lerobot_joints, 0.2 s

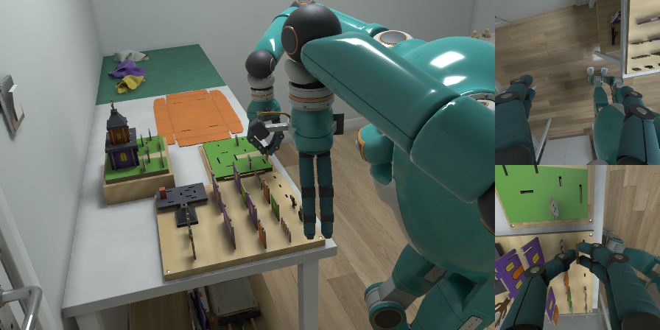R joints 107 83 -86 129 -83 77 54, 390 -230 86, -1 1 -100, -97 -24 1, 0, tips 0 -9 145, 12 8 146, -12 7 147. L joints 91 101 -34 127 -57 107 -32, 329 308 272, 0 0 -100, 0 -100 0, 126, tips 0 75 145, 12 -74 147, -12 -74 147. Torso joints 426. Base. Camera 392 857 631, 4 -88 -48, -100 -1 -7
{"right_j1.pos": 107.1, "right_j2.pos": 83.1, "right_j3.pos": -85.9, "right_j4.pos": 128.6, "right_j5.pos": -83.0, "right_j6.pos": 76.8, "right_j7.pos": 54.0, "right_grip.pos": 0, "right_thumb_x.pos": 0.0, "right_thumb_y.pos": -8.9, "right_thumb_z.pos": 145.1, "right_index_x.pos": 11.5, "right_index_y.pos": 8.1, "right_index_z.pos": 146.5, "right_middle_x.pos": -11.5, "right_middle_y.pos": 7.5, "right_middle_z.pos": 146.6, "left_j1.pos": 91.4, "left_j2.pos": 100.7, "left_j3.pos": -34.3, "left_j4.pos": 126.6, "left_j5.pos": -57.5, "left_j6.pos": 106.9, "left_j7.pos": -31.7, "left_grip.pos": 100, "left_thumb_x.pos": 0.0, "left_thumb_y.pos": 75.1, "left_thumb_z.pos": 145.4, "left_index_x.pos": 11.5, "left_index_y.pos": -74.0, "left_index_z.pos": 146.6, "left_middle_x.pos": -11.5, "left_middle_y.pos": -74.0, "left_middle_z.pos": 146.5, "t1.pos": 426.5, "forward.pos": 0.0, "left.pos": 0.0, "turn_left.pos": 0.0}

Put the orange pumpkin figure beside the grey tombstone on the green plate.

{"right_j1.pos": 104.9, "right_j2.pos": 88.2, "right_j3.pos": -85.6, "right_j4.pos": 123.2, "right_j5.pos": -81.8, "right_j6.pos": 77.8, "right_j7.pos": 42.7, "right_grip.pos": 0, "right_thumb_x.pos": 0.0, "right_thumb_y.pos": -0.7, "right_thumb_z.pos": 141.4, "right_index_x.pos": 11.5, "right_index_y.pos": 2.7, "right_index_z.pos": 143.9, "right_middle_x.pos": -11.5, "right_middle_y.pos": 1.0, "right_middle_z.pos": 143.6, "left_j1.pos": 91.4, "left_j2.pos": 100.7, "left_j3.pos": -34.3, "left_j4.pos": 126.6, "left_j5.pos": -57.5, "left_j6.pos": 106.9, "left_j7.pos": -31.7, "left_grip.pos": 100, "left_thumb_x.pos": 0.0, "left_thumb_y.pos": 75.1, "left_thumb_z.pos": 145.4, "left_index_x.pos": 11.5, "left_index_y.pos": -74.0, "left_index_z.pos": 146.6, "left_middle_x.pos": -11.5, "left_middle_y.pos": -74.0, "left_middle_z.pos": 146.5, "t1.pos": 426.5, "forward.pos": -0.2, "left.pos": -0.2, "turn_left.pos": 0.0}
